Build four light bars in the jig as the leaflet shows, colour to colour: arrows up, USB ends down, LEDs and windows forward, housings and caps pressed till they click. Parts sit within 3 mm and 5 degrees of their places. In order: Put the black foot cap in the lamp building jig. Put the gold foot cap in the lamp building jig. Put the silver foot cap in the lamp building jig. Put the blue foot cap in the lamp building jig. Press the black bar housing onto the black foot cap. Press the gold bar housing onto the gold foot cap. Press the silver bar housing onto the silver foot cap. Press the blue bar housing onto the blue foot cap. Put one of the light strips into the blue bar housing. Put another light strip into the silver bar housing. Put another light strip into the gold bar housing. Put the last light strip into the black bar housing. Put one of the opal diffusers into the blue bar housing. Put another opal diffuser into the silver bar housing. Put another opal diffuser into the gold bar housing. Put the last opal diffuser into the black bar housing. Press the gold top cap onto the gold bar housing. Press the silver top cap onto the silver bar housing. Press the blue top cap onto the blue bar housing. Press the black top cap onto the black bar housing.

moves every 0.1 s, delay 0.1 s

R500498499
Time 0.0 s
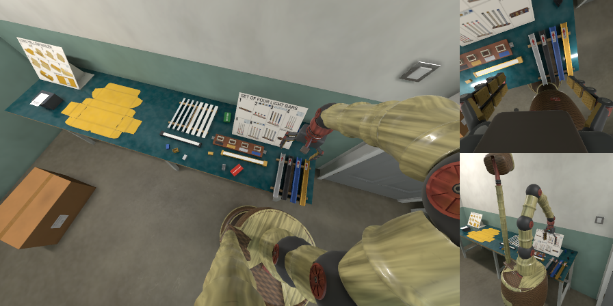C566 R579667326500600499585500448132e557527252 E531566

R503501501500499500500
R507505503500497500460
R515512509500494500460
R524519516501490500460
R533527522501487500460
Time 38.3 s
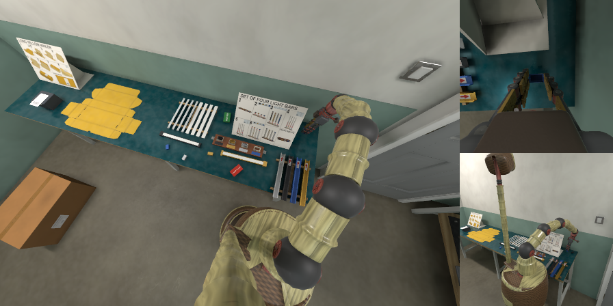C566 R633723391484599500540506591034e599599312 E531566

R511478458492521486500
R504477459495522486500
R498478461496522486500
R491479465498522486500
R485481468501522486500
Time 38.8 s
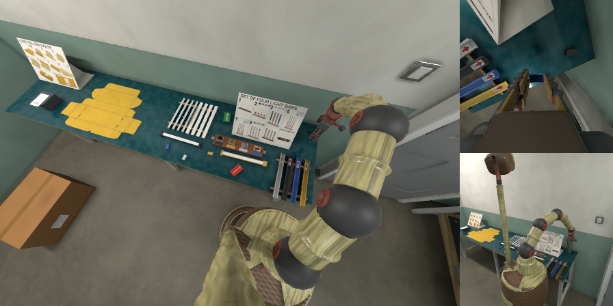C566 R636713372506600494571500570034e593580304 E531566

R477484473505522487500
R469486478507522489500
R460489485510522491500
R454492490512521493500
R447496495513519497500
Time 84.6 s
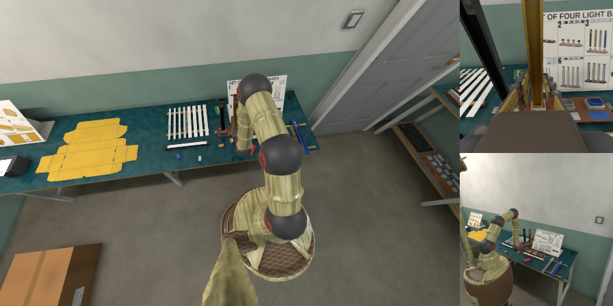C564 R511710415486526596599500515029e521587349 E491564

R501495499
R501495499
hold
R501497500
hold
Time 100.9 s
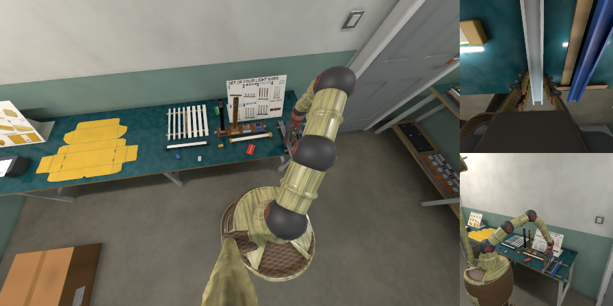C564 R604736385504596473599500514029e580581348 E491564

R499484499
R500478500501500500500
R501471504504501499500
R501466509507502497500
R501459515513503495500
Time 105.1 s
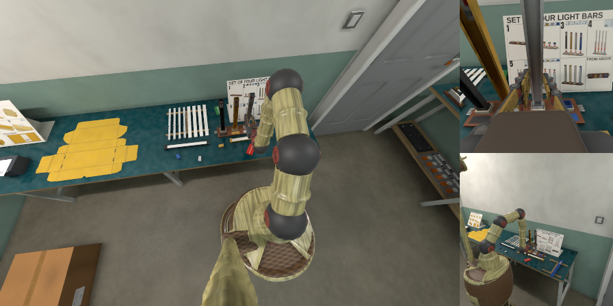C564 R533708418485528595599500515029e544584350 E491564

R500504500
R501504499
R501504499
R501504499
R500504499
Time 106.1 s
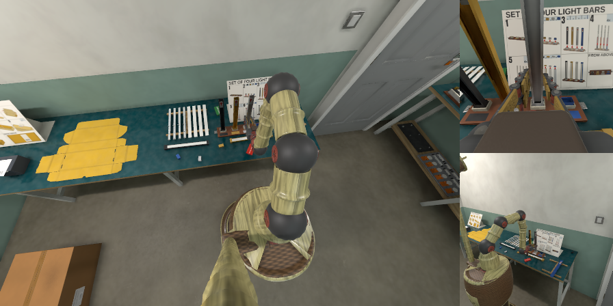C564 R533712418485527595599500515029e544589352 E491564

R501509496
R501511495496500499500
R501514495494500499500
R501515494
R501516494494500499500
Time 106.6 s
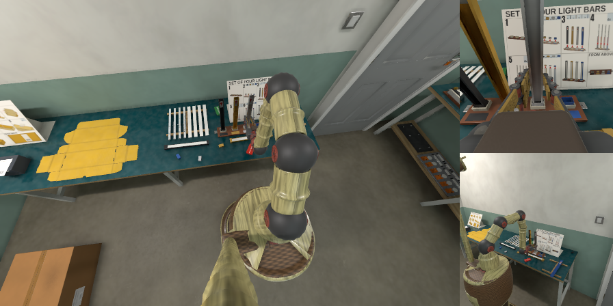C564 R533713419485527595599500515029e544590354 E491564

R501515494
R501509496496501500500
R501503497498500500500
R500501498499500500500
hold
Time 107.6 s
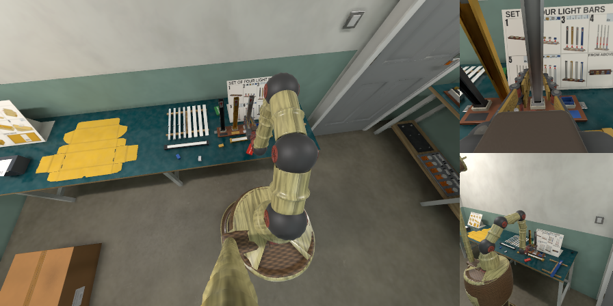C564 R533713418485527595599500515029e543589352 E491564

R500497499
R500498499500500500511
hold
R501498499
hold
hold
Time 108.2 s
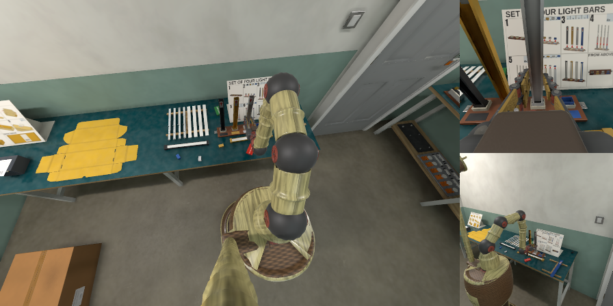C564 R533712418485527595599500515031e543589352 E491564

hold
hold
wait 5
R500498498499500500500
hold
R500498499
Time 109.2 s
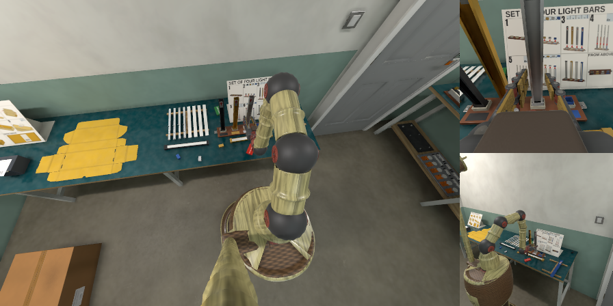C564 R533712417485528595599500515040e543589352 E491564

hold
hold
R501501496
R502502492501500500500
R503502487
R504500483500500500500
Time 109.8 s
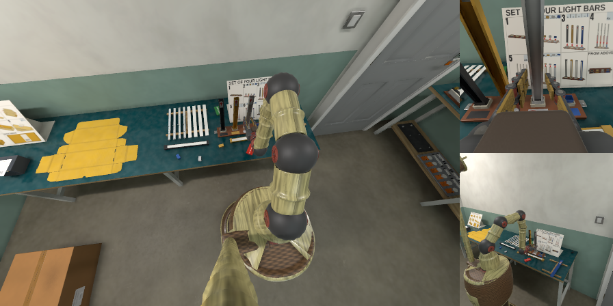C564 R533713416485528595599500515040e544589352 E491564

R507498480497500499500
R512497480493500498500
R520495483488501497500
R529492486484502496500
R541489489480503496500
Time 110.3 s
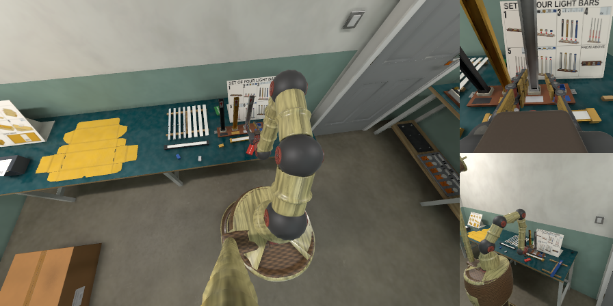C564 R538713407487537592599499515040e548583348 E491564

R550487490477504495500
R557486490477506495500
R560487491478508495500
R561489493479508494500
R561490494480508494500
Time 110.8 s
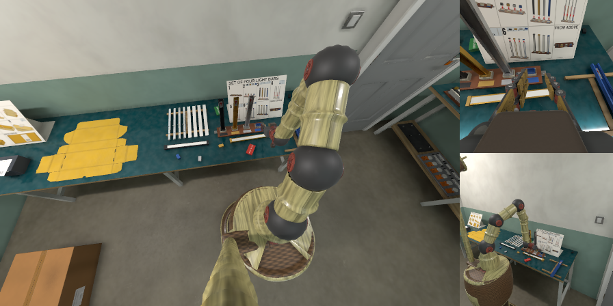C564 R564708401498570572600495507040e561557332 E491564

R562492493481508494500
R559494493482507494500
R543496495486505496500
R526498496491503497500
R518498498494502498500
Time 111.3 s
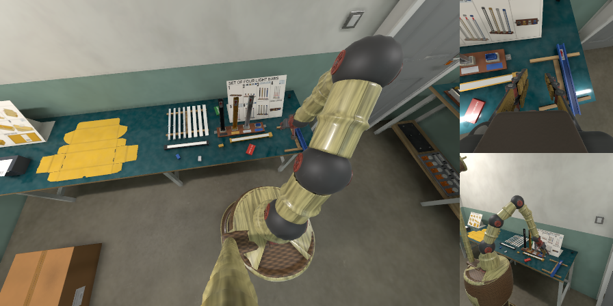C564 R593705398512588545599487499040e569549324 E491564

R516497498494502498500
R517498498494501498500
R517499497495501498500
R518498497495501498500
R525500495491502498500
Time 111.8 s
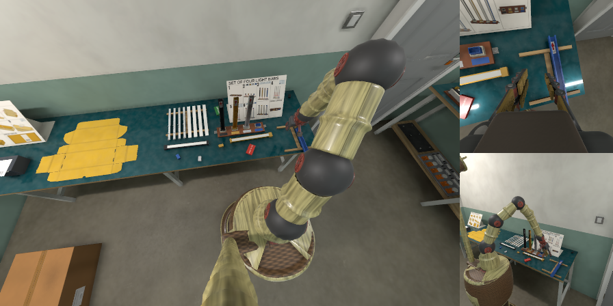C564 R602706397515592535599484499040e572551323 E491564

R539505494484502499500
R549511493478500500500
R548516493475498502500
R539521491476497504500
R527524489478497506500
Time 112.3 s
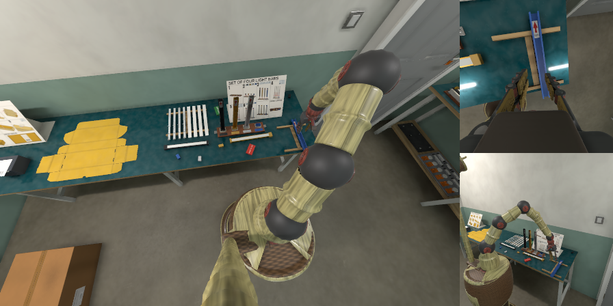C564 R622710394515599505599485504040e582561331 E491564

R516524489481497507500
R508523491486497506500
R503518493492497504500
R500512495496497502500
R499505498499497500500
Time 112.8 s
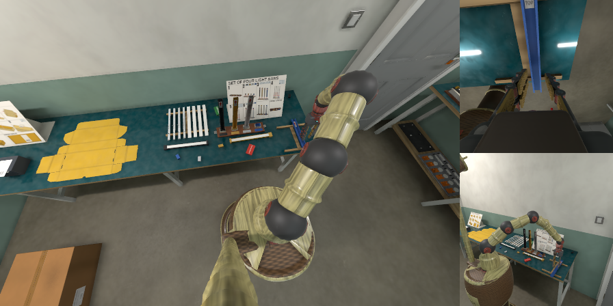C564 R630723389503597475599500512040e592581341 E491564

R499501499500498500500
hold
R500498499
hold
hold
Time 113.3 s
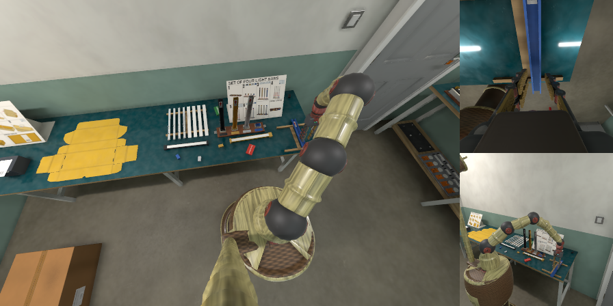C564 R631725389503596474599501515040e592583342 E491564

hold
R498497499
hold
hold
Re499511500
Re498511500
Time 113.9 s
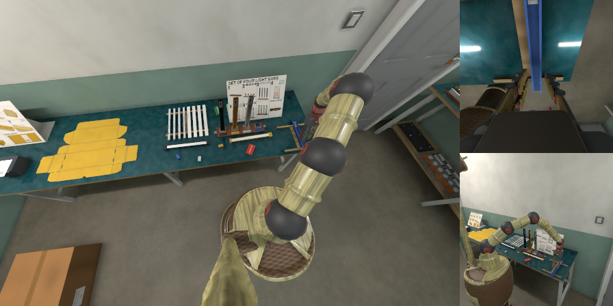C564 R630725389503596474599501515040e592583342 E491564

hold
hold
R499501499
R499505498
R499510498
R499514499
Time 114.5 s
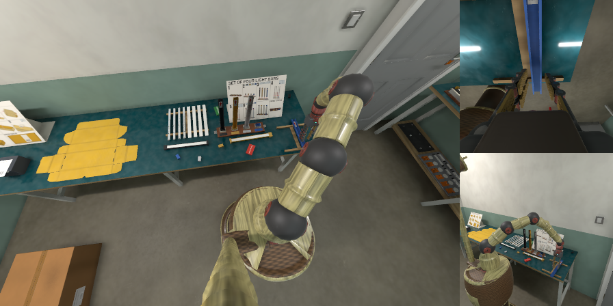C564 R630726389503596474599501515040e592584343 E491564

R499516499
R499516499500500500479
R499513498
R499507499
R499502499
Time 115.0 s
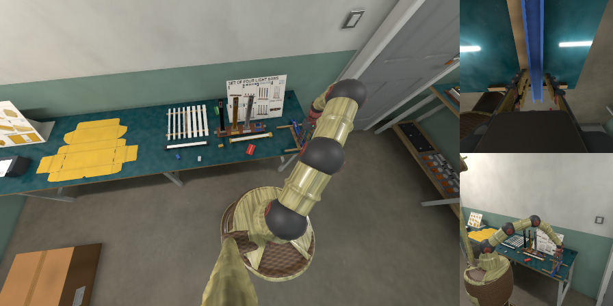C564 R630735389503596473599501515040e594590345 E491564

hold
hold
hold
hold
hold
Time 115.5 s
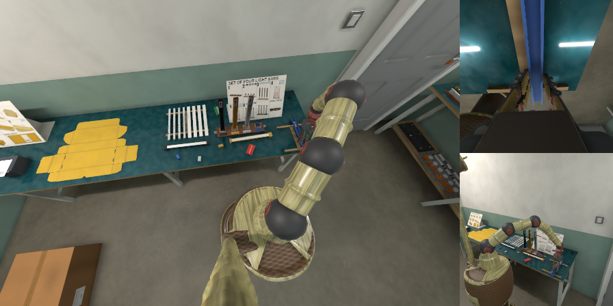C564 R630736389503596473599501515030e594591345 E491564

R500495499
R500491499
R499485499
R499481499
R498478500501501500500
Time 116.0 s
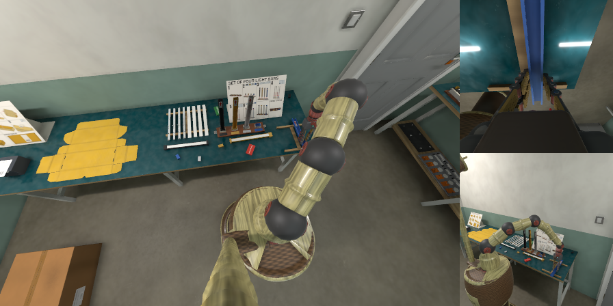C564 R630733389503596473599501515029e593589344 E491564

R497478503502501500500
R492478510506502500500
R486476518511503501500
R477472524517504501500
R470469528521505501500
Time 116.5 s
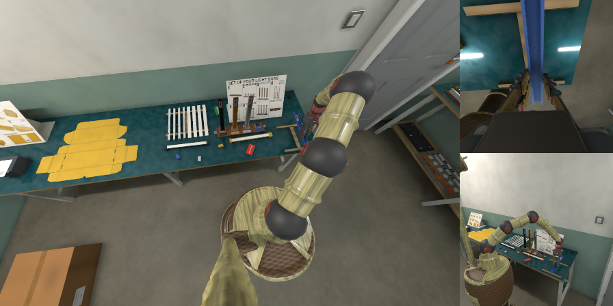C564 R627722393503598482599500512029e590579340 E491564

R465468526524504498500
R464470523525503496500
R466471516525503493500
R469474511524503492500
R474480506520502493500
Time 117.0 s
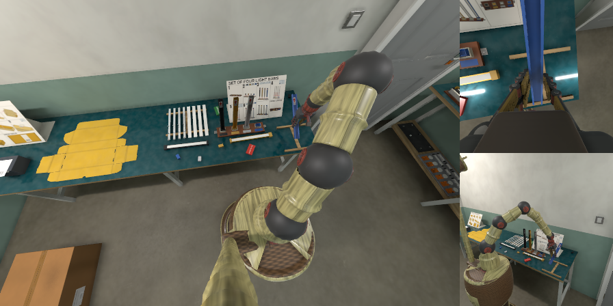C564 R610708407509597524599490503029e577559329 E491564

R478485504515501496500
R482488503512501496500e486496492
R483488502513501496500
R473487503518501496500
R462486506523500498500
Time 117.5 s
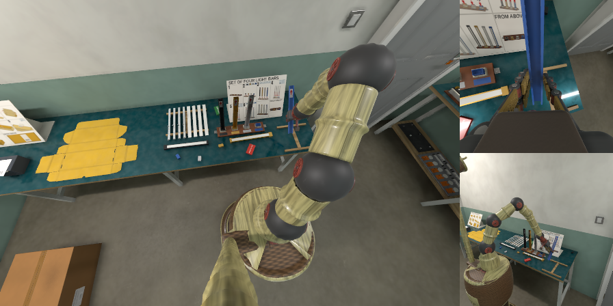C564 R599700410520584551598480495029e567552322 E491564

R454491509525497501500
R451497512525494504500
R450503513523491507500
R450507514522489509500
R452510512520487510500
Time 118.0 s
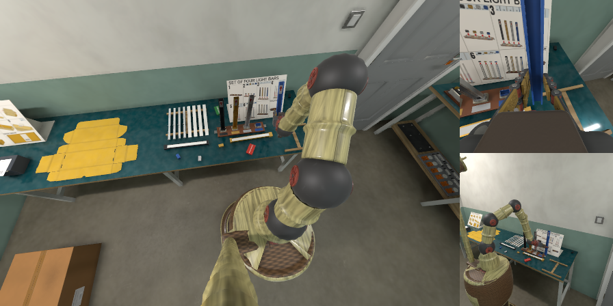C564 R577697416514555582599486493029e560559325 E491564

R456513509518487509500
R465514506515489507500
R475514504511491505500
R486511501506493503500
R494507499502495502500
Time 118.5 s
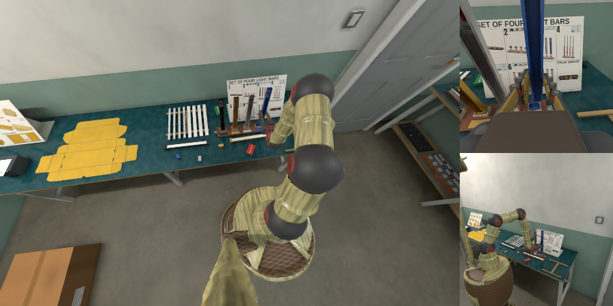C564 R556703421491529595600499510029e560580337 E491564

Re503509499
R500500499500499500500
hold
hold
hold
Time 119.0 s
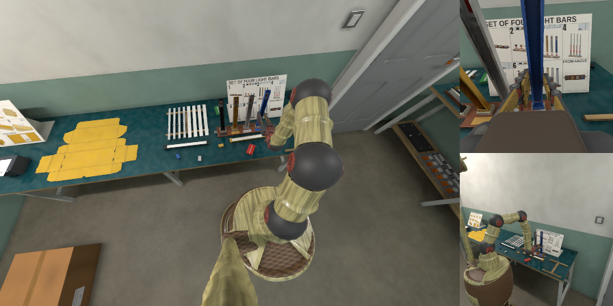C564 R555706421486527595599501514029e561584338 E491564

hold
R500498500
hold
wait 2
R501499499
R501501499
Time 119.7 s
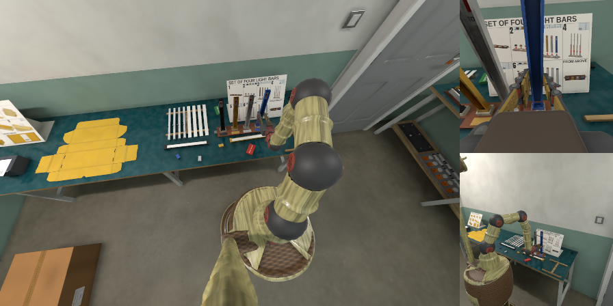C564 R555706421486527595599501514029e561584338 E491564

R501503498
R500504498
R500504499
R500504499
R500504499
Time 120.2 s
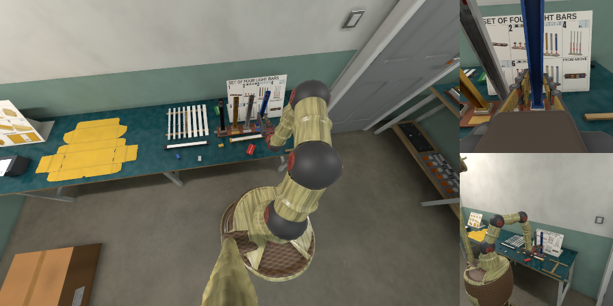C564 R555708421486527595599501514029e562586339 E491564

R500504499
R500504499
R500504498
R500503498
hold
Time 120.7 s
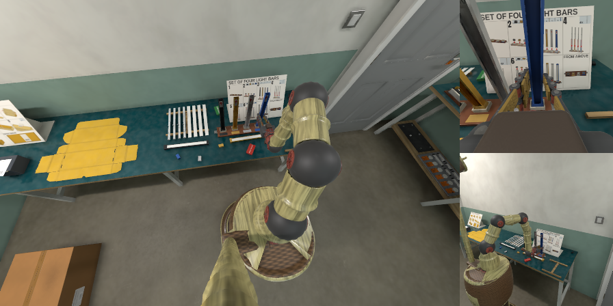C564 R555711421486527595599501514029e562589341 E491564

R500499499
hold
hold
R500502498499500499500
R500505497498500499500
R500508496497500499500
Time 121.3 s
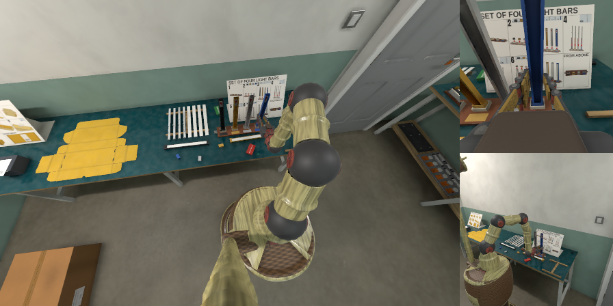C564 R555712421486527595599501515029e562590341 E491564

R500511496496500499500
R501513495495500499500
R501515494494500499500
hold
R501514494
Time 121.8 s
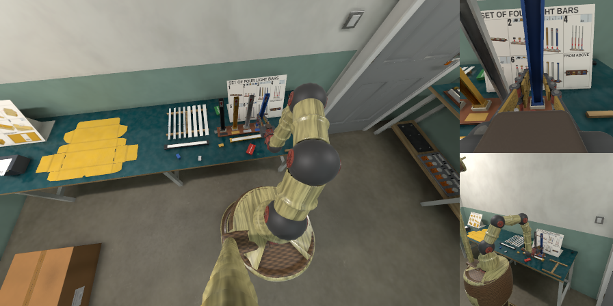C564 R555712423486527595599501515029e563590343 E491564

R501508496496500499500
R500502497499500500500
R500501498
hold
hold
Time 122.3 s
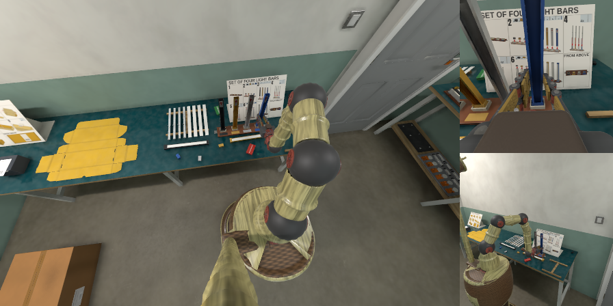C564 R555712422486527595599501515029e562590342 E491564

R500498498500500500500
hold
hold
hold
R500498499500500500511
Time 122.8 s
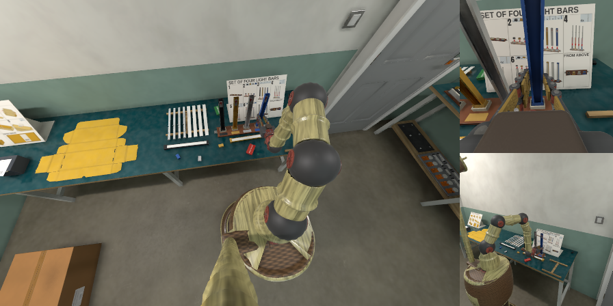C564 R555712421486527595599501515029e562590341 E491564

hold
hold
hold
hold
hold
hold
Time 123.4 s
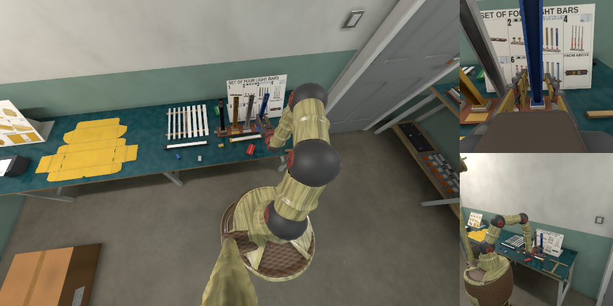C564 R555712421486527595599501515040e562590341 E491564

hold
R500500495
R501502490
R502501483
R503499477
R505499470
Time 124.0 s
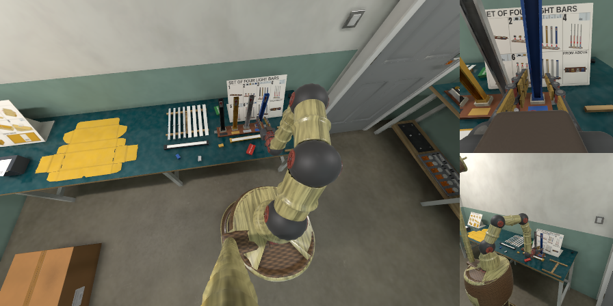C564 R556713416486528595599501515040e563590340 E491564

R506499465
R506499459
R507499455500500499500
R507499452
R507499451500500500500
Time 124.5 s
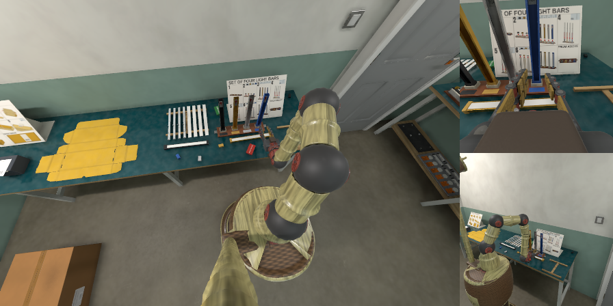C564 R559713396486528595599500515040e570589335 E491564

R507499455
R506499462
R504499473
R502499483
R500499492
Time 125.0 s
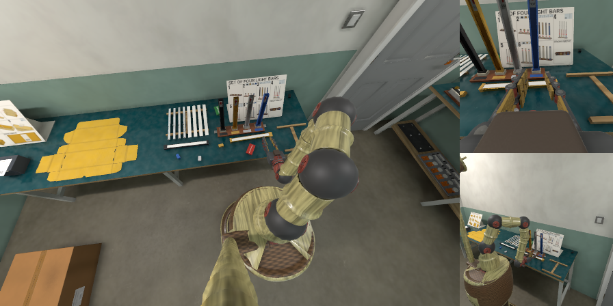C564 R561713376486528595599501515040e580591328 E491564

R500499497
hold
hold
hold
B502505500
B505514500
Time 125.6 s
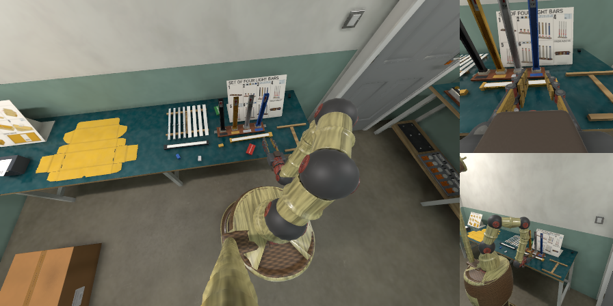C564 R562713375486528595599501515040e581592327 E491564

B509525500
B512534500
B515542500
B517550499
B520556499
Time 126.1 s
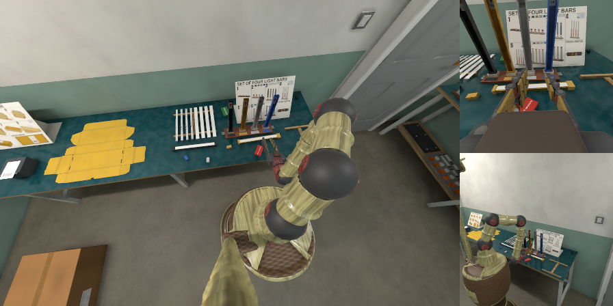C564 R561713375485528595599501515040e583592327 E491564

B521560500
B522563500
B523564500
B523564500
B521561500
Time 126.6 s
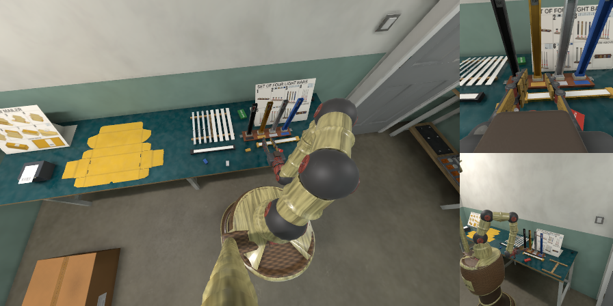C564 R562713375486528595599501515040e585592327 E491564

B520557499
B518551500
B515544500
B512536500
B510527500
